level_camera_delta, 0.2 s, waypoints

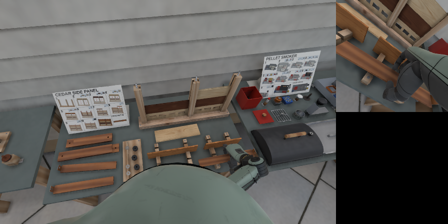R 354 951 339, -1 100 2, -17 -2 99, 24, tips 22 26 129, 23 85 131, 8 54 76, -14 52 68. Base. Head 10 55. Camera 1695, 0 82 58, 100 0 0

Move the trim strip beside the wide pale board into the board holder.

R500517500500500500485t501510497i501490497m500499501r500500500 B500500500 E501500
